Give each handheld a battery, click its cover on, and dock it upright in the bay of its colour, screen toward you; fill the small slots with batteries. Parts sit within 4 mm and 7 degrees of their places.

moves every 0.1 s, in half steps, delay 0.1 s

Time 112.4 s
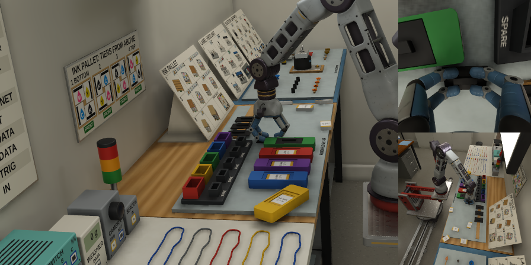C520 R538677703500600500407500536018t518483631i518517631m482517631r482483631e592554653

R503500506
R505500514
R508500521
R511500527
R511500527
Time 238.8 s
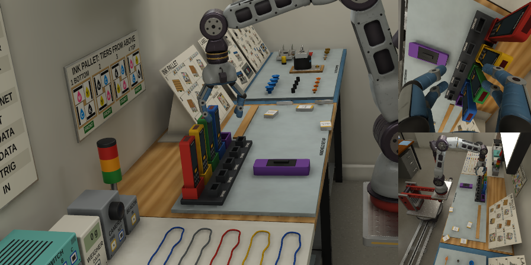C520 R503628636500600500400500503068t518458647i518542647m482542646r482458647e598549628

R544506520500602500500
R542510518500602500500
R540514516500602498500
R536520515500602498500
R534524515500602500500
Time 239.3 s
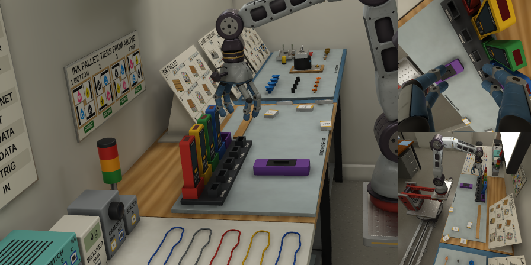C520 R514631641500600499439501580068t518458647i518542647m482542646r482458647e606548628

R531538513500600500500
R527554511500600500500
R521580508502584498500
R513602507502562500500
R506606503500534500500
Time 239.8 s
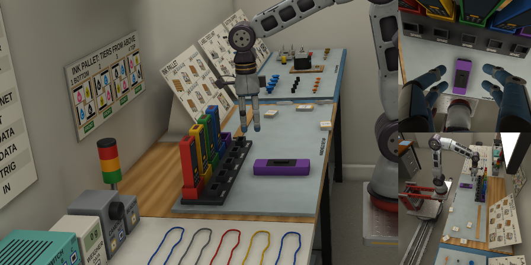C520 R521644644500600499516501599068t518458647i518542647m482542646r482458647e607548629

R504588502500514500500
R500562500
R500540500
R500520500
R500508500
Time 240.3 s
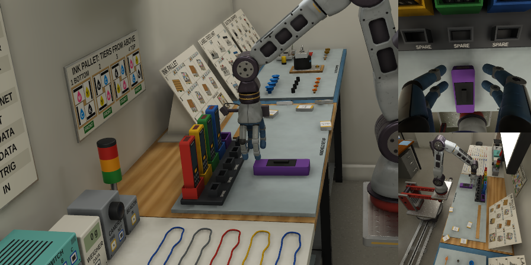C520 R521662644500600499526500597068t518458647i518542647m482542646r482458647e600549630

hold
hold
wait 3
R500504498
R498510496
R497518494500498500500
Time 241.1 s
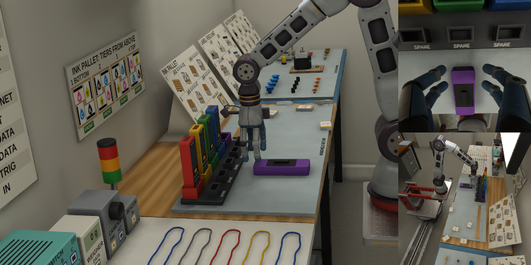C520 R521663644500600499526500597068t518458647i518542647m482542646r482458647e599549630

R497522494
R500524496500498500500
R500526498
R500526500
R500524500
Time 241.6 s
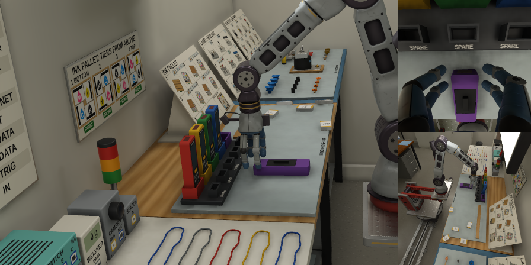C520 R521669643500600500524500597068t518458647i518542647m482542646r482458647e595550630

R500518500
R500514500
R500508500
hold
hold
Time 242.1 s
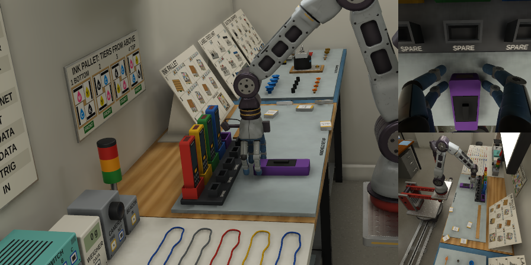C520 R521672643500600499524500597068t518458647i518542647m482542646r482458647e594550631

Rt500504500i500496500m500496500r500504500
Rt500505500i500495500m500495500r500505500
Rt500505500i500495500m500495500r500505500
Rt500505500i500495500m500495500r500505500
Rt500504500i500495500m500495500r500505500
Rt500501500i500498500m500497500r500503500
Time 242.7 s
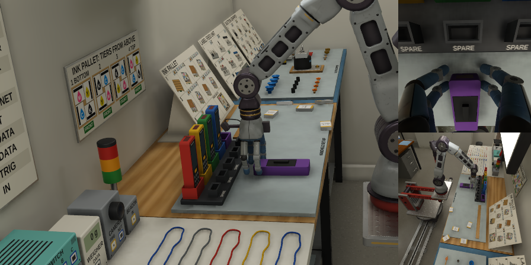C520 R521672643500600499524500597054t518465647i518535647m482537646r482463647e594550631

Rt500504499i500494499m500493499r500507499
Rt500505499i500492499m500490499r500510499
Rr500510498
Rt500505499i500493499m500488498r500512498
Rt500497501i500505501m500496500r500503500
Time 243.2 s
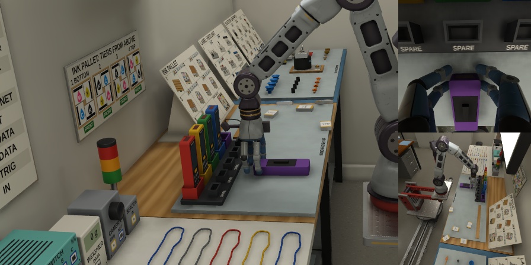C520 R521672643500600499524500597040t518471646i518527646m482536646r482464647e594550631

Rr500504500
Rm500495500
Rm500494500r500505500
Rr500506500
Rm500493500
Rm500492499r500507499
Rr500508499
Rm500491499
R502496500r500509499
R502484500m500490499
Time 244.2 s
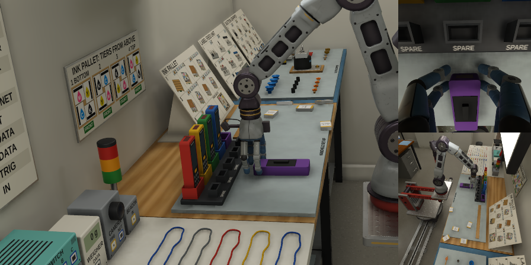C520 R521672643500600500524500597050t518467647i518533647m482536647r482464647e594550630

R508464497m500490498r500510498
R516438496500500498500m500489498r500511498
R529420493499500494500
R541416490497500488500m500489498r500512498
R553420487496500482500m500488498
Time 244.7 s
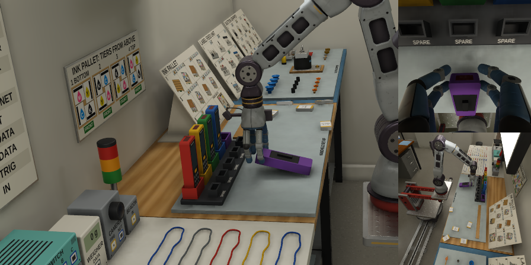C520 R525659642502600499524500597050t518467647i518533647m482536647r482464647e605548628

R563428484494500476500r500513497
R573440481494500475500m500487497
R582452480493500473500r500514497
R588466479494500475500m500486497
R588480479496500478500r500514497
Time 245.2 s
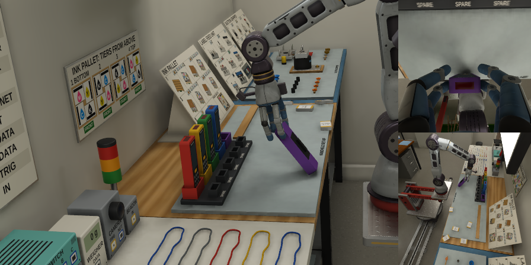C520 R543644637521598495524500597050t518467647i518533647m482536647r482464647e618547626

R580490480496500484500m500485497r500515497
R561496484
R537494490r500516497
R514480497500500498500m500484497
R493462511r500517497
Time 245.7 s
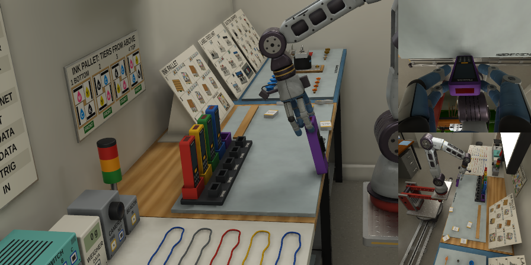C520 R559641633529595493524500597050t518467647i518533647m482535647r482464647e628547625

R465442533m500483496r500517496
R441434558500496498500r500518496
R423440578500484500500m500482496
R416454586500462500500
R421468582500432502500r500519496
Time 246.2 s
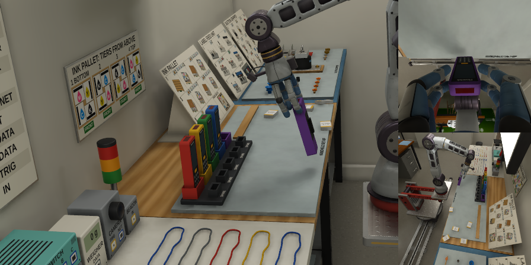C520 R547628646530595494517500598050t518467647i518533647m482535647r482465647e616547627

R429478573500408504500m500481496
R440482564501396506500r500520496
R443488560500392504500m500480496
R449488555498392504500
R453492553498392504500m500480495r500521495
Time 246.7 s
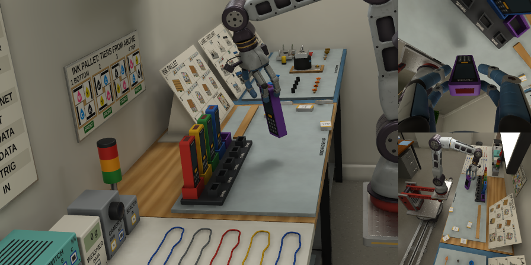C520 R530623664522596516441500580050t518467647i518533647m482535647r482465647e607548630

R455492551496394504500m500479495
R457494550496394502500r500522495
R456496548496394502500m500478495
R458498548498394502500
R458498546498394500500r500523495
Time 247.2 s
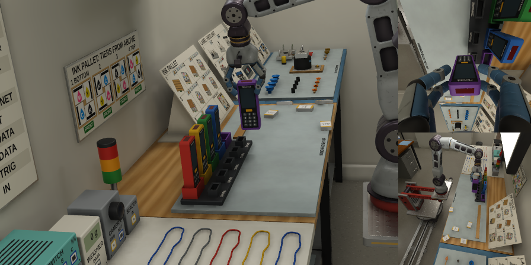C520 R518622677500597523400500502050t518467647i518533647m482535647r482465647e607548631

R460500546496394498500m500477495
R462500546496394498500r500524494
R462506546496396498500m500476494
R462508544498400500500
R466512539500412498500r500524494
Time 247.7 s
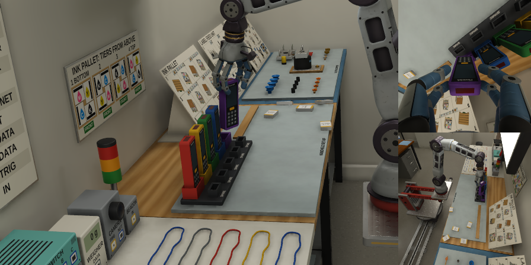C520 R508623688485598511437499422050t518467647i518533647m482535647r482465647e600549638

R473514531500434498500m500475494r500525494
R480518522500458500500
R489518513500480500500
R494512505m500474493r500526493
hold
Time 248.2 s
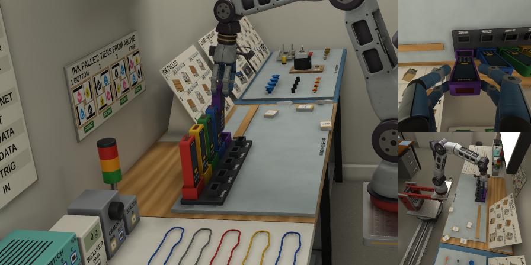C520 R503627694483598504475499403050t518467647i518533647m482535647r482465647e593552643

Rm500473493
Rr500527493
hold
Rm500472493
Rr500528493
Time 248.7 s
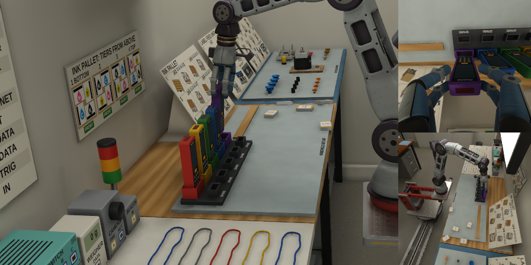C520 R502627694483598504474500403050t518467647i518533647m482535647r482465647e593552643

Rm500472492
Rr500528492
Rm500471492r500529492
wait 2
R504500500m500470492r500530492
R508502499m500470491
R512502497r500530491
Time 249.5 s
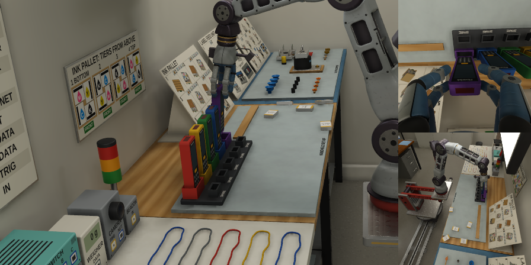C520 R503628694483598504474500403050t518467647i518533647m482535647r482465647e594551643

R514502497m500469491
R512502497r500531491
R510502499
R506506499
R502508500m500468490r500532490
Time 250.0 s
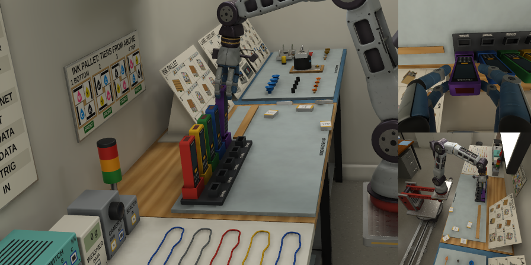C520 R506629693483598504474500403050t518467647i518533647m482535647r482465647e596551642

R498512500
R498512500
R494514501m500467490
R490516503r500533490
R486520503
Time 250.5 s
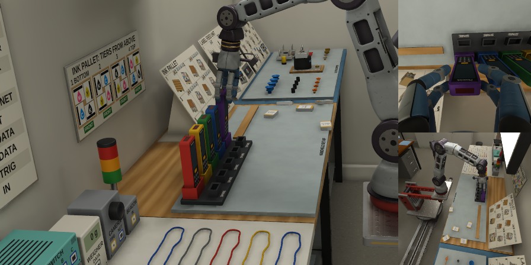C520 R505632694483598504474500403050t518467647i518533647m482535647r482465647e594551642

R486522503
R490522501m500466489r500534489
R496518500
R498514500
R500508500t500498500i500502500m500467490r500533490
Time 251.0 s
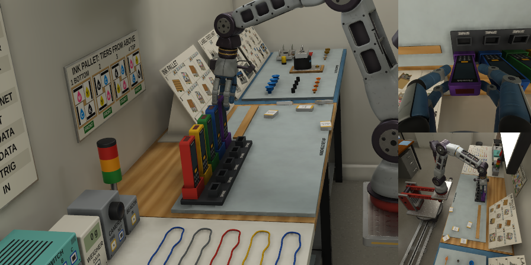C520 R503638694483598504474500403050t518467647i518533647m482535647r482465647e592552644

R500504500t500494500i500506500m500471491r500529491
Rt500491500i500509500m500475493r500525493
Rm500476493r500524493
Rm500477493r500522493
Rm500478494r500521494
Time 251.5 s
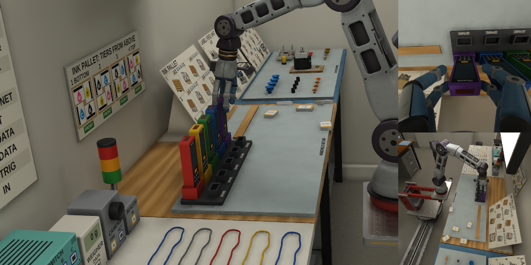C520 R503638694483598504474500403068t518458647i518542647m482535646r482465646e592552644

Rm500479494r500520494
Rm500481495r500519495
Rm500482495r500518496
Rm500483496r500517496
Rm500485496r500515497
Rm500486497r500514497
Rm500487497r500513497
Rm500488498r500512498
Rm500489498r500511498
Rm500490498r500510498
Rm500492499r500508499
Rm500493499r500507499
Rm500494499r500506499
Rm500495499r500505499
Rm500496500r500504500
Rm500497500r500503500
Rm500498500r500502500
Rm500498500r500501500
Rm500499500r500499500
Rm500501500
Rr500498500
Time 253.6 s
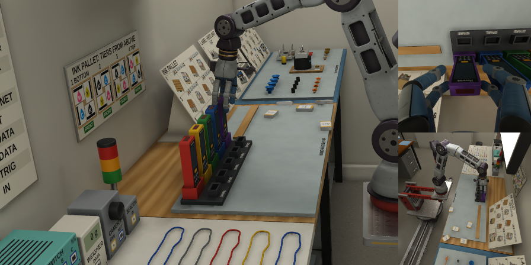C520 R503638694483598504474500403068t518458647i518542647m482537646r482463646e592552644

Rm500502500r500497500
Rm500502500r500496500
Rm500503500
hold
Rm500502500
Rm500502500r500499500
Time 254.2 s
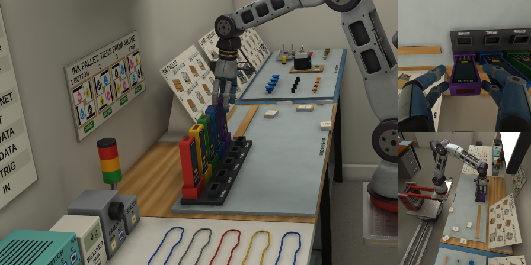C520 R503638694483598504474500403068t518458647i518542647m482541646r482459646e592552644

hold
Rm500502500
Rm500502500
hold
Rm500502500
hold
hold
hold
hold
hold
Rm500501501
hold
hold
hold
hold
Rm500500499
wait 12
Rm500502500
hold
hold
Rm500501500
hold
hold
hold
hold
hold
hold
hold
Rm500500501
hold
hold
hold
Rm500500499
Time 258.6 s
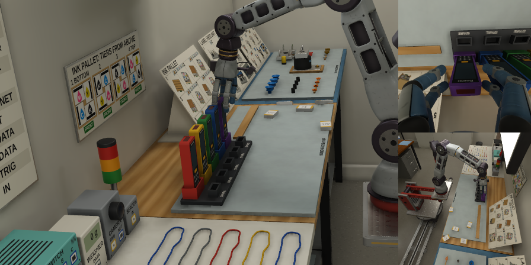C520 R503638694483598504474500403068t518458647i518542647m482541647r482459646e592552644

hold
hold
hold
hold
hold
Rm500502500
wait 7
R500486500
R500468500t500502500i500498500m500499500r500502500
R502450502t500505500i500495500m500495500r500505500
R508446503500506496500t500509500i500491500m500491500r500509500
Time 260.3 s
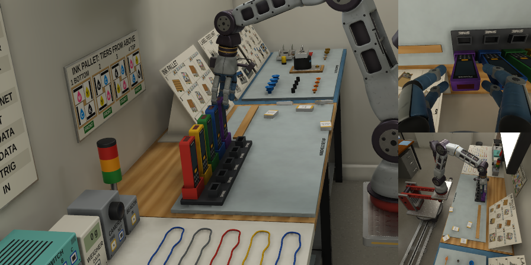C520 R503633694483598504474500403065t518460647i518540647m482541646r482460646e593552643

R536452515494524484500t500505500i500495500m500490500r500505500
R567468528489546471500t500505500i500495500m500495500r500505500
R599488547482562464500t500501500i500499500m500499500r500501500
R618504555476568460500t500505499i500493499m500495499r500507499
R628518560470568463500t500501500i500499500m500499500r500501500
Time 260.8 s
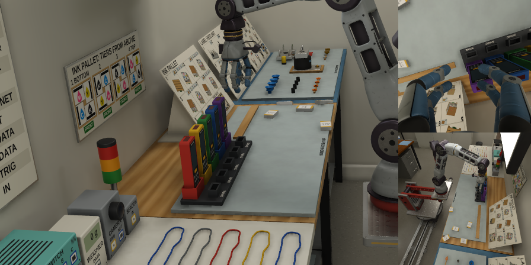C520 R521626702505600495440499420051t518467647i518533647m482533646r482467646e593553648

R630526560467566467500t500502500i500498500m500498500r500502500
R630532560465566471500t500505499i500494499m500493499r500506499
R630538560463564475500t500501500i500499500m500499500r500500501
R632544558464562481500
R632550556462558486500m500503501r500497501
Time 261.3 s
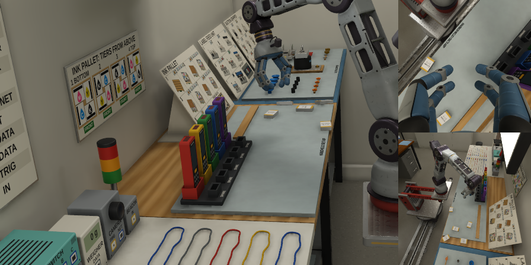C520 R554634715514590459406499465043t518470646i518529646m482529646r482470647e596557664

R627558550463558489500r500499500
R623566546463556493500
R616578537466550497500
R603590528470542499500
R571588511482526500500
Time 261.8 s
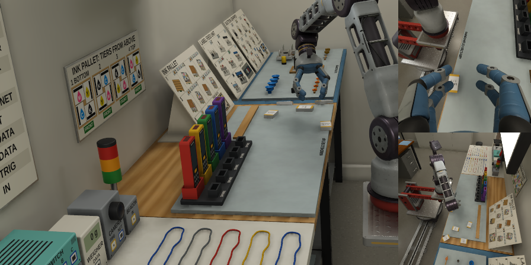C520 R583651725492572432401499511045t518469646i518530646m482531647r482469647e608565684

R540574498
R515552493
R506530495
R500514498
hold
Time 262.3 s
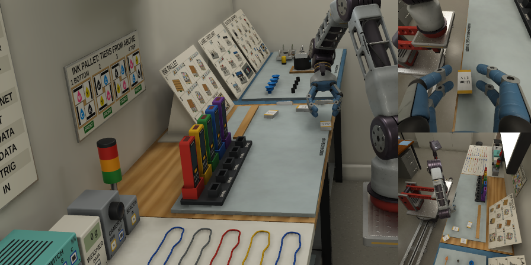C520 R589663724489570430401500515045t518469646i518530646m482531647r482469647e610568689

hold
hold
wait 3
R500504498
R502512496
R501520494
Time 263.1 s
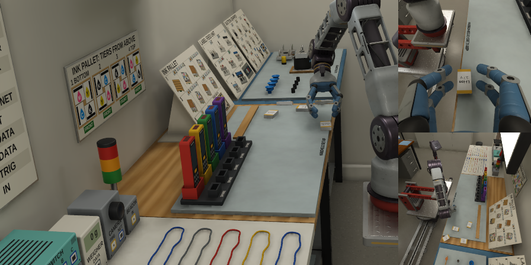C520 R589664724489571430401500515045t518469646i518530646m482531647r482469647e610568689

R501524494
R500526496
R500524498
R500522500
R500516500
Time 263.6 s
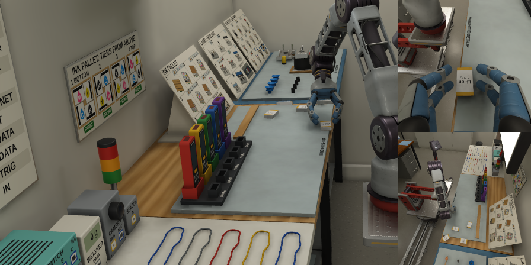C520 R589670723489571430401500515045t518469646i518530646m482531647r482469647e609570691

R500510500
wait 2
Rt500503500i500497500m500496500r500504500
Rt500505500i500495500m500495500r500505500
Rr500505500
Rt500505500i500495500m500494500r500505500
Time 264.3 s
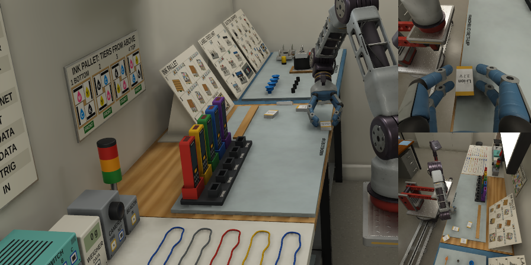C520 R589671723489571430401500515039t518473646i518527646m482530647r482473647e609570692

Rt500504500i500495500r500505500
Rm500494500
Rt500502500m500493499
Rm500497499
Rt500504499i500495499m500492498r500506498
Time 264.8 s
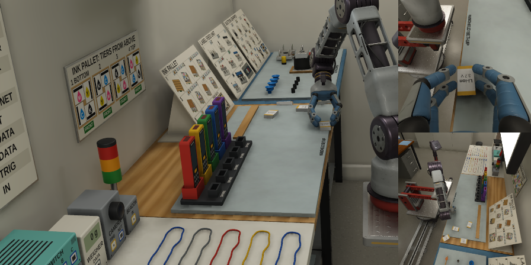C520 R589671723489571430401499515028t518478646i518522646m482528647r482477647e609570692

R502500500t500507498i500490497m500487496r500512496
R500498500t500507498i500489497m500486496r500512496
Rt500497501i500504501m500494500r500499501
R500498500m500493500
hold
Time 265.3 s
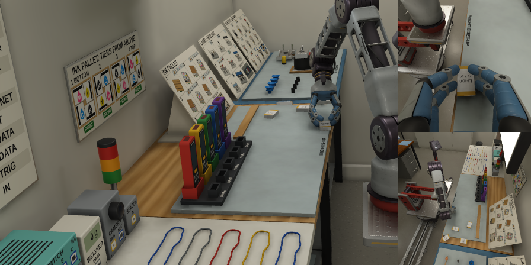C520 R589671723489571430401500515022t518480646i518518646m482526647r482476647e609570692

Rm500493499
Rm500493499r500504499
hold
R500496500r500506498
R500484500m500494498
R498470498502498500500m500493498r500507498
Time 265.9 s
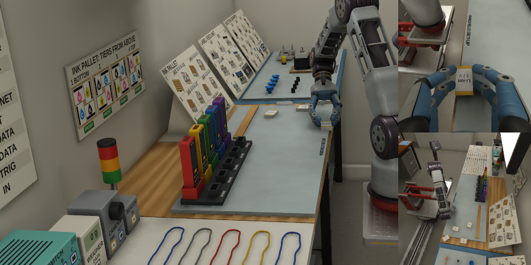C520 R589670723489571430401500515028t518478647i518522646m482523648r482474648e609570691

R485452485514488499500r500508498
R465442465526476500500m500493498
R441440431540462500500r500509497
R427452407546456502500r500510497
R417460389549454505500m500492497
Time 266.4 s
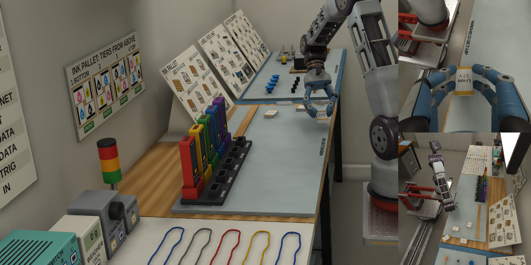C520 R581659714502584445400499496028t518478647i518522646m482523647r482475647e606556667

R415470386545456508500r500510497
R416476381543458512500r500510497
R418480381542460514500m500491497r500511497
R418482383538462518500r500511497
R416486383536462521500m500490497
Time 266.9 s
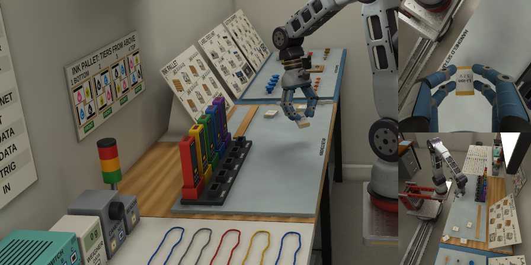C520 R560652686508598484409501459028t518478647i518522646m482524647r482476647e614547633

R418488383532462523500r500512497
R418490383530462523500
R418492383529462525500m500489497
R418494383529464527500r500513497
R419496385525464530500m500488497
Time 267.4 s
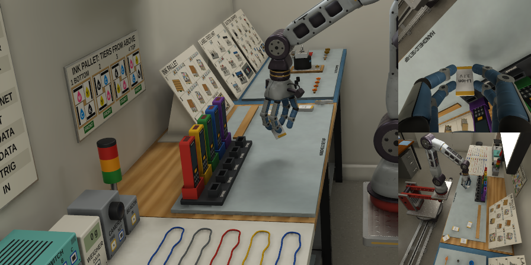C520 R539650658489599513427501431028t518478647i518522646m482524647r482476647e628547624

R417500385523464532500
R417502387521464532500m500487496r500513496
R417504387519464534500r500514496
R415506390517464535500
R415510390513464535500m500486496
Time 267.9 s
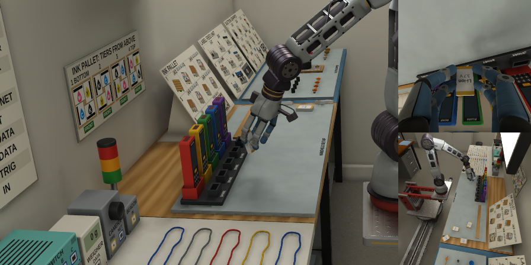C520 R518649630458587524452501412028t518478647i518522646m482524647r482477647e624547626

R418514397511468533500
R425518409509472529500m500485496r500515496
R434524424506480522500
R446528443501490512500
R463526467m500484495r500515495
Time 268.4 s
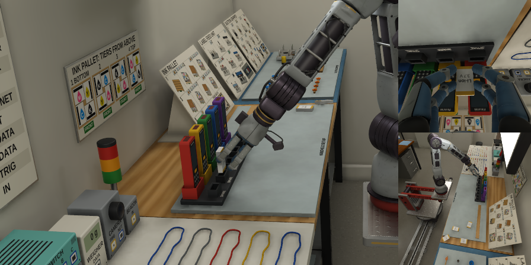C520 R499653606434573518474500403028t518478647i518522646m482524647r482477647e607548620

R479520486
R490510497r500516495
Rm500483495
hold
R500500502m500482494
